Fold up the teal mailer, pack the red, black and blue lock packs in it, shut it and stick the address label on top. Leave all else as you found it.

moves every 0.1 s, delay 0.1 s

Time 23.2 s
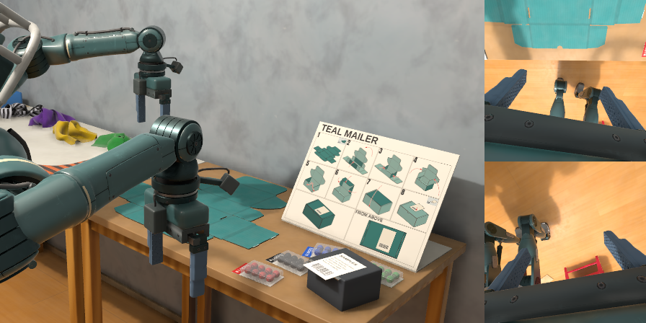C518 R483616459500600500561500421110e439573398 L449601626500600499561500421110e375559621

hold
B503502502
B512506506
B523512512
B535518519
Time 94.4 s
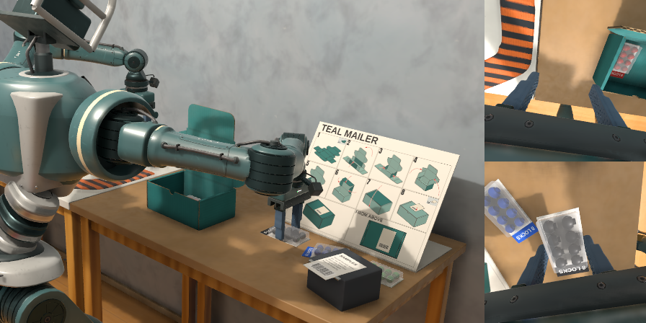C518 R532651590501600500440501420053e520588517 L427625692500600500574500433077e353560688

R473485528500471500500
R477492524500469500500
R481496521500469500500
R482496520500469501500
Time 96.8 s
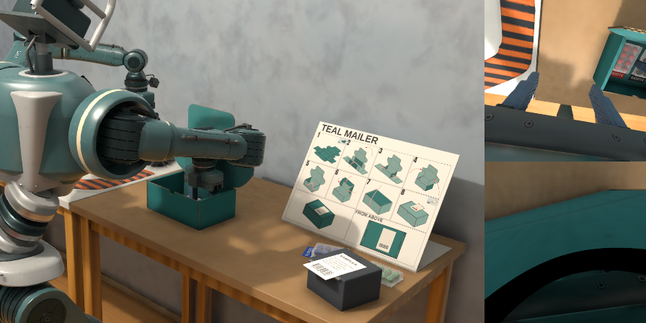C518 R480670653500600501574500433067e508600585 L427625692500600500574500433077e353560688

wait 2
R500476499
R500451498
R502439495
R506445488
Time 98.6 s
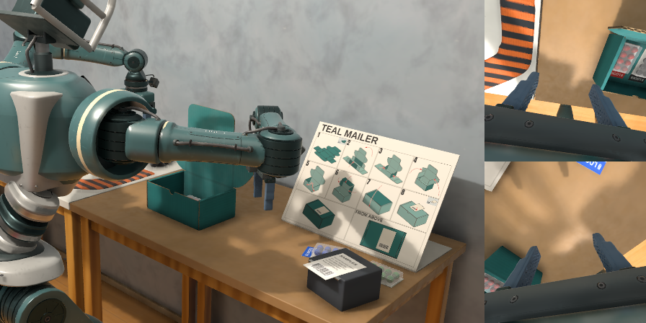C518 R523645610500600500522500402080e524587535 L427625692500600500574500433077e353560688

R553511481500530500500e499500492
R552517481500528500500
R549526483500522500500
R541532486500515500500
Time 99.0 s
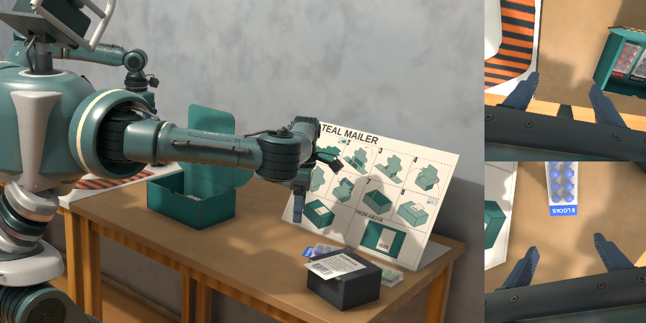C518 R548651601500600500474500403083e523589531 L427625692500600500574500433077e353560688

R524523492500508499500
R508509497500503499500
hold
hold
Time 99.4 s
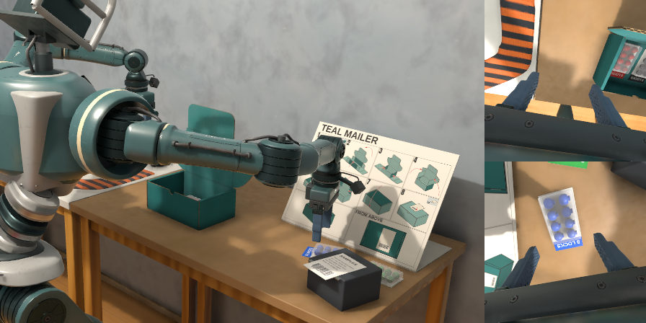C518 R557658598500600500464500407083e523591532 L427625692500600500574500433077e353560688

hold
hold
R509515497500500500497
R516530494500500500496
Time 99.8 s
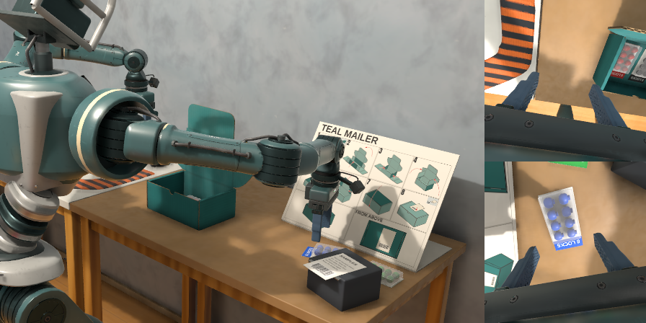C518 R558660598500600500464500407080e523592532 L427625692500600500574500433077e353560688

R515534494500500500497
R509525497
R504513499500500499497
R501505499
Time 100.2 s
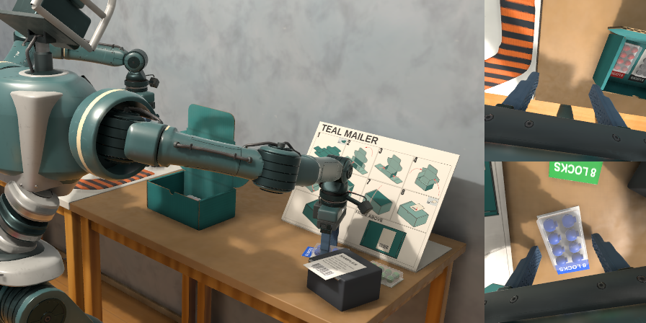C518 R562671597500600500464500407074e523596535 L427625692500600500574500433077e353560688

R500500500500500500497
hold
R500500500500500500497
hold
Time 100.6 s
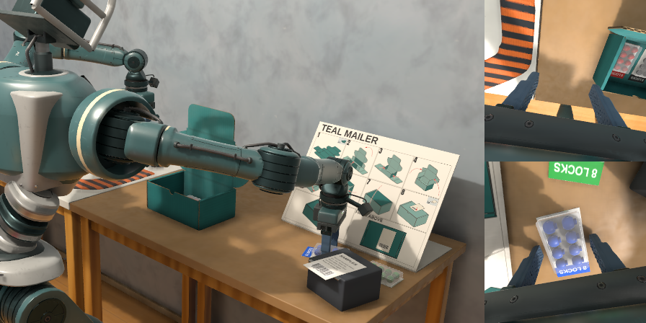C518 R562671596500600500464500407068e523596535 L427625692500600500574500433077e353560688

R500500500500500500497
hold
R500500500500500500497
hold
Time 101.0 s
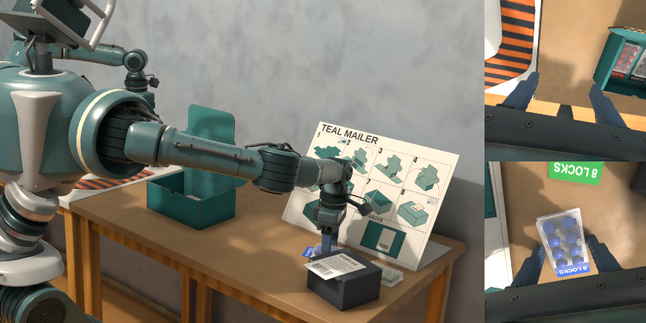C518 R562671596500600500464500407062e523596535 L427625692500600500574500433077e353560688

R500500500500500500497
hold
R500500500500500500497
hold
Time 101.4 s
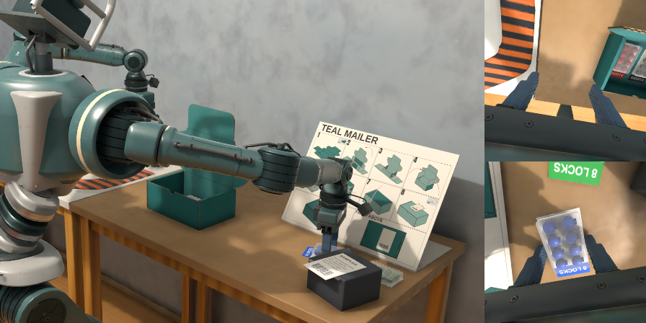C518 R562671596500600500464500407056e523596535 L427625692500600500574500433077e353560688

R500500500500500500497
hold
R500500500500500500497
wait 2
R500499500
R500496500
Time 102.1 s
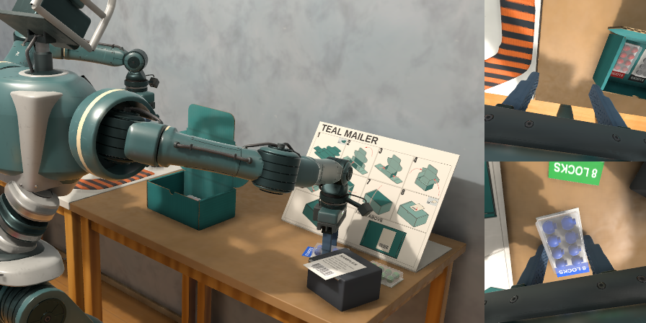C518 R562671596500600500464500407053e523596535 L427625692500600500574500433077e353560688

R500490500
R500473500
R500460500
R500469500
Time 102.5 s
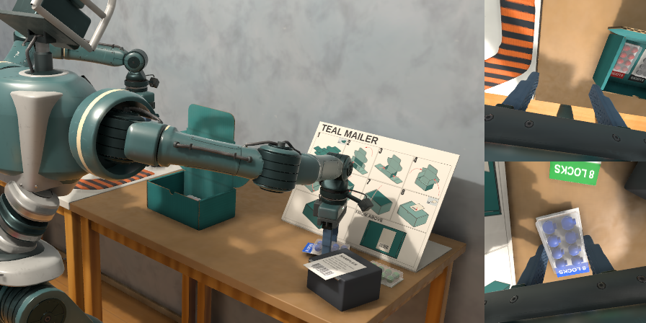C518 R563664596501600500464500407053e523592533 L428625692500600500574500433077e353560688

R500488499
hold
hold
R480486508500495500500
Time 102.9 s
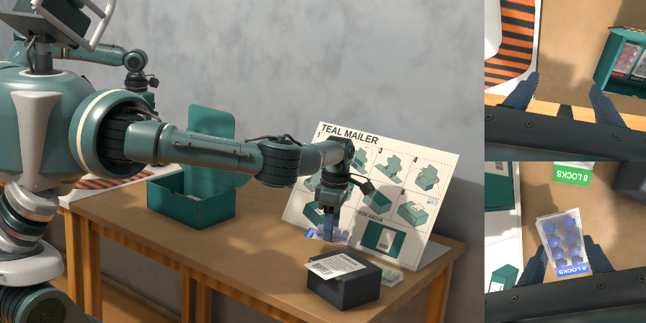C518 R563658596500600500464500407053e523591533 L427625692500600500574500433077e353560688

R460472516500490500500
R448468520500484500500e500486493
R447475519499479500500
R446484519499473500500
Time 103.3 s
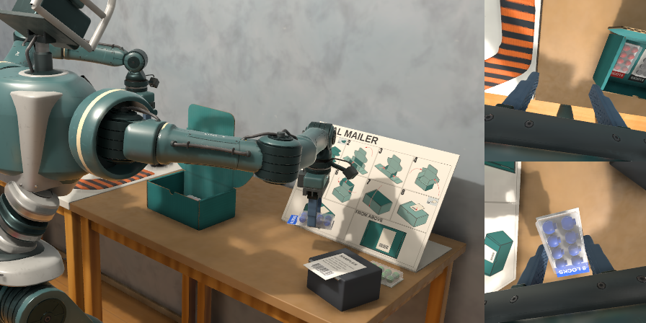C518 R546648602501600500480500402053e523587531 L427625692500600500574500433077e353560688

R447491519500469501500
R448495519500468501500
R448496520500468501500
R448496526500468500500
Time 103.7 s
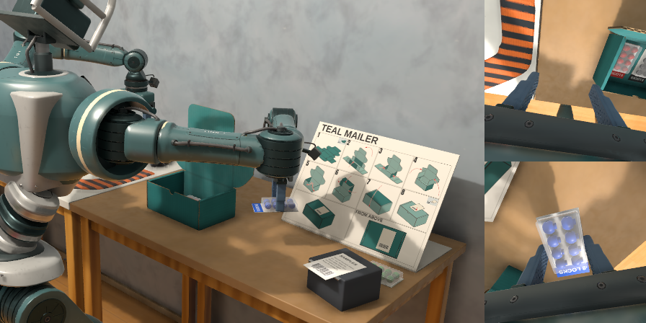C518 R527645609501600500518500402053e524587533 L427625692500600500574500433077e353560688

R449497533500470500500
R455498541500475500500e499497547
R461500546500480501500
R463500550500483501500
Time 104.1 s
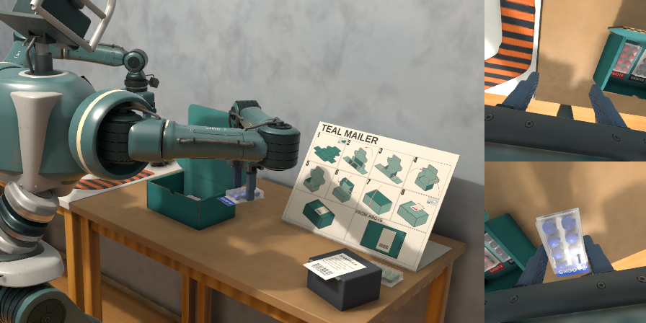C518 R504643624501600500560500420053e523586554 L427625692500600500574500433077e353561688

R462501550500485500500
R461502549500490500500
R460503547
R458506546
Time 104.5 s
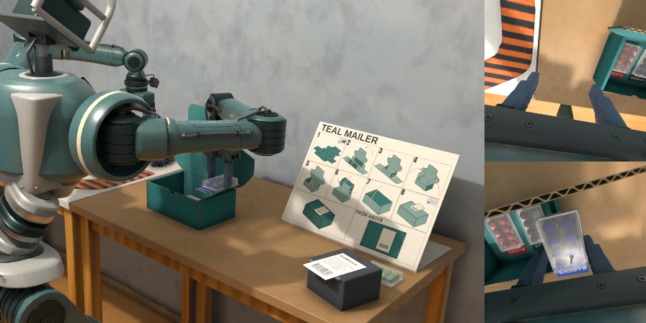C518 R487644645500600500574500433053e515587578 L427625692500600500574500433077e353561688

R461512542
R474531529
R487548515
R497548504
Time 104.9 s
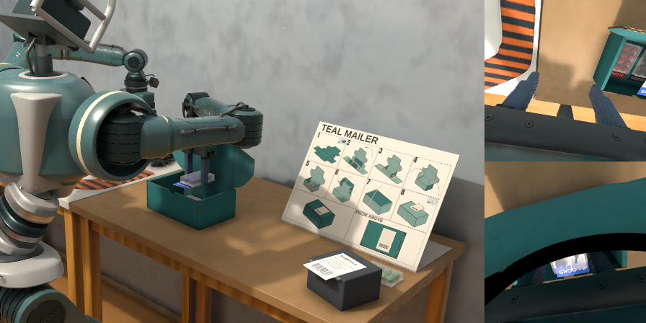C518 R473653659500600499574499433053e504594592 L427625692500600500574500433077e353561688

R500536500501500500513
R501518500
hold
hold
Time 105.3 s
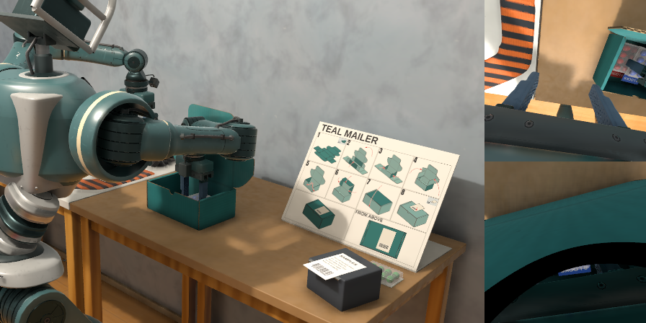C518 R472665660500600500574500433066e503598592 L427625692500600500574500433077e353561688

hold
hold
hold
R500476499 L507495503499504498500
R500453498 L515489506497507495500
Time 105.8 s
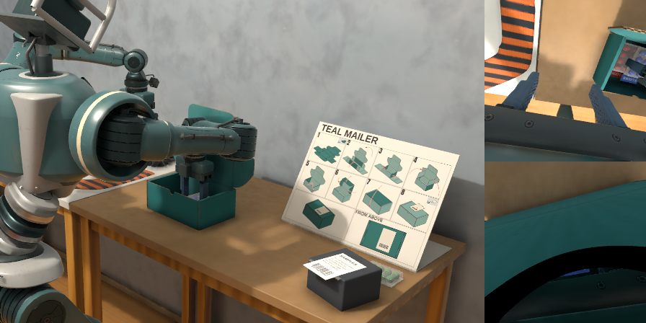C518 R473662660500600500574500433066e504597591 L428624692501600499573499432077e353561688

R503441492 L519486507496508494500
R508446485 L518487507496508494500e508499501
R517454475 L518487507497508494500e508499501
R523460467 L519487507497508493500e508498500
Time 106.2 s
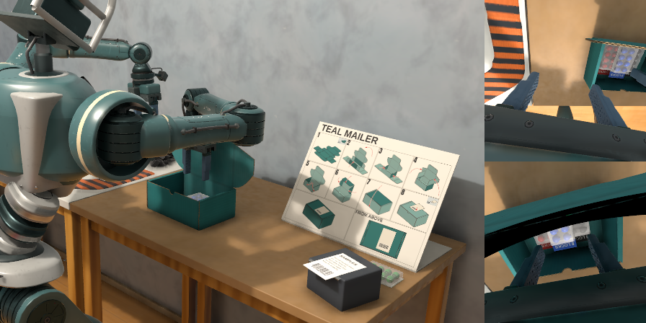C518 R476639654500600501574500433066e510585586 L436618695510599493564488424077e357561689

R527464462 L519488506497509494500e510501500
R529464464500498501505 L519487506496509494500e511502500
R534466472504493503500 L519489505496509493500
R539468483508488506508 L518490505496509493504
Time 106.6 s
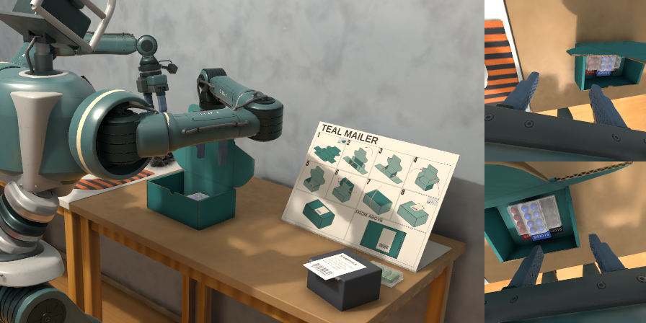C518 R489625640498600503577503436071e519579569 L444613698518597486552479417077e361562689

R541473497512483509500 L518493502496509493500
R540479509515479511507 L518496500496509493506
R539483516516477511500 L516500498496509493500
R536485516516478510500 L514502496496508494500
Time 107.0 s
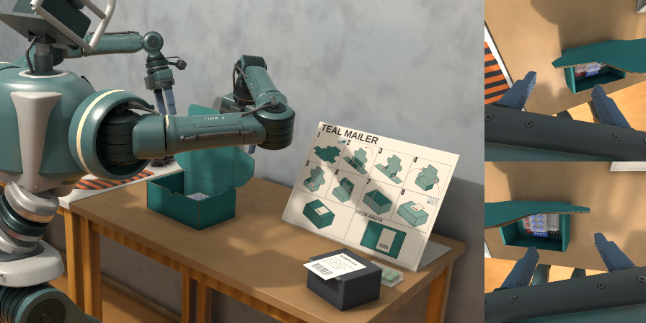C518 R506615642480596520589526462084e522581559 L451611698525594477538469413084e366565690

R522491510510486506500 L509502496498505496500
R509497504504494502500
hold
hold
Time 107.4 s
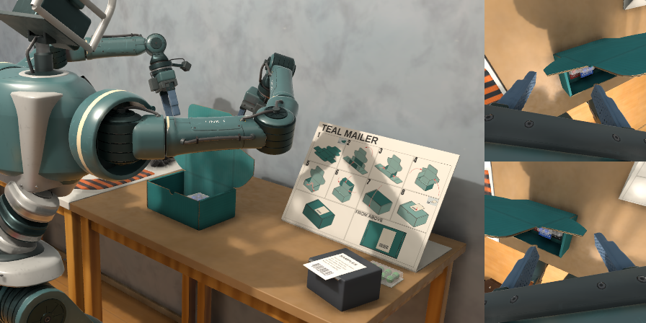C518 R512612645471593525591534477084e522582559 L454612697527593475533466412084e367566690

hold
hold
R496515505499500500497 L505516497499500500500
R492530511499500501496 L510532493499500501496
R491540514 L513541490e512514501
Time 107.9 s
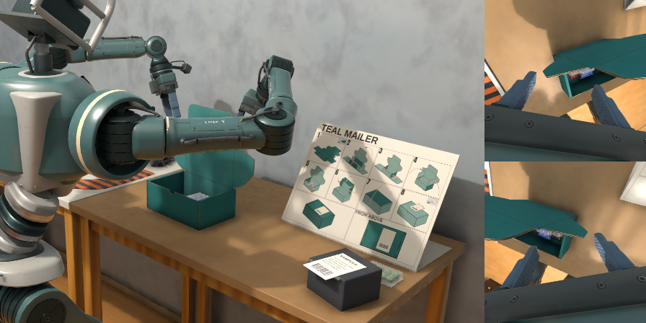C518 R510618647471593524591534476080e521585561 L455618696527593474533466412080e369569690

R492536512499500501468 L512536491499499501468e511511500
R494522507 L507522494
L502509498
hold
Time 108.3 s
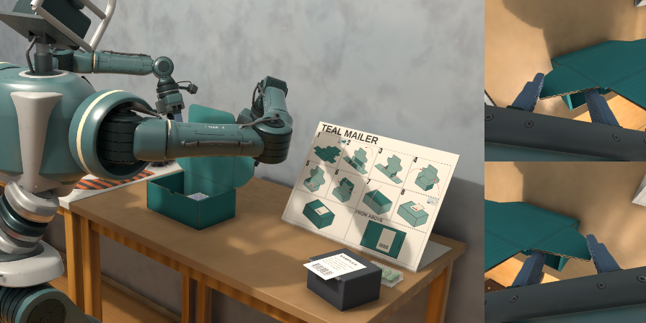C518 R508628650470593523591535476058e521589563 L459628694526593473534465413058e372572690

hold
hold
R500500499501500499479 L500500500501500500479
R498500497503500495500 L498500498505499498500
R495500494504501491472 L495500494509499496473
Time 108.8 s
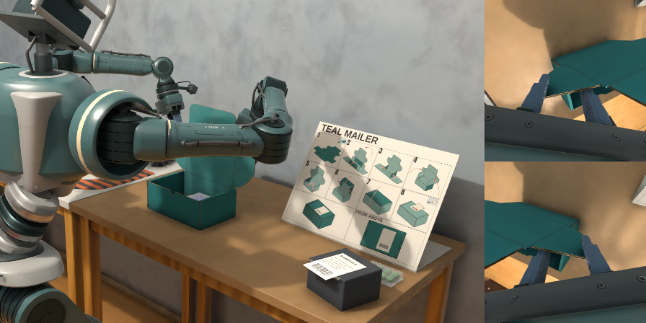C518 R508628650472593524591534477041e521589562 L459628693527593474534466412040e370572690

R491499492503502487500 L492499491513498497500
R490500492501503486490 L493499489514498500490
R494500495500502491493 L495499493510498501493
hold
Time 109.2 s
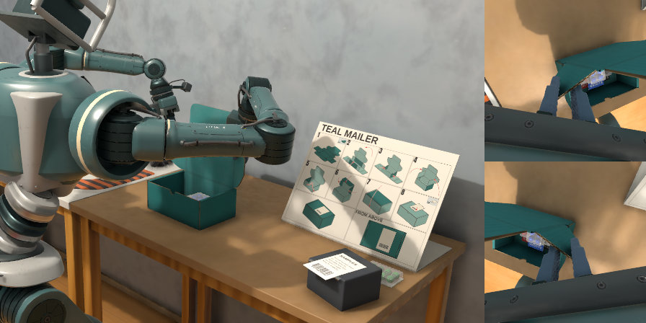C518 R504628647489595529595519476018e522587558 L456628689529595492535481408016e366567690

R500500500
hold
hold
R500500499499501499493 L500500500500499501493
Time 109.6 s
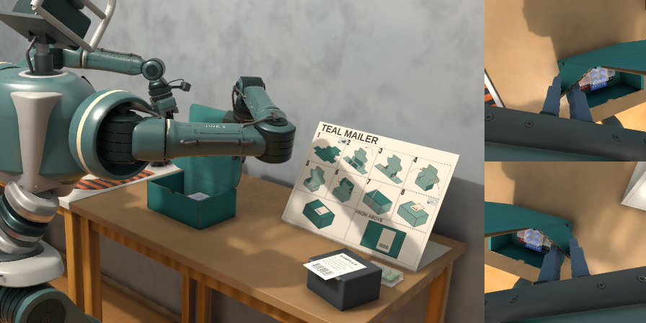C518 R504628647489595529595518476015e522587558 L456628689529595493536483408014e365567690

R497500499496505496493 L499500496503495504493
R495501497493510493495 L498500494506491508495
R492501497492512493500 L498501492506489509500
R492502498492512494500 L499501492505488508500e516485493
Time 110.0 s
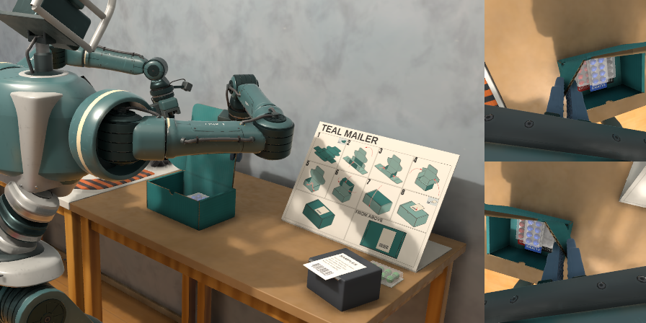C518 R501628648496597525595512471007e521585561 L457628687525597499540489409006e369564689

R492502500493512496500 L500502492504487506500
R492502501494514497500 L501502492503486506500
R492502503495519498500 L503502492501482505500
R493502504497523498500 L505502492500478503500
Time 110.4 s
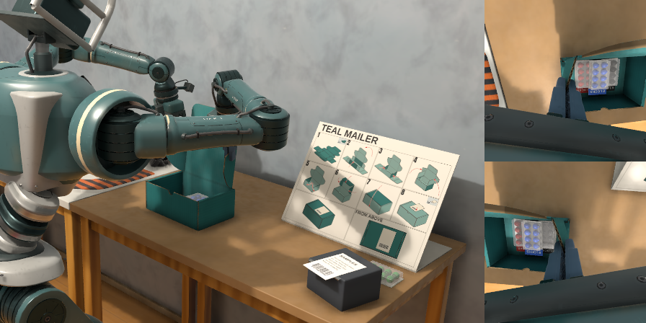C518 R497627648506598518589503454003e519583567 L457627683516598508556498417003e375560687

R493502505498525499500 L506502492500475502500
R494502505499524500500 L506502493500476501500e517492491
R496502504499516500500e496496510 L505502495500484501500e511495494
R499502502499507500500 Le505497497
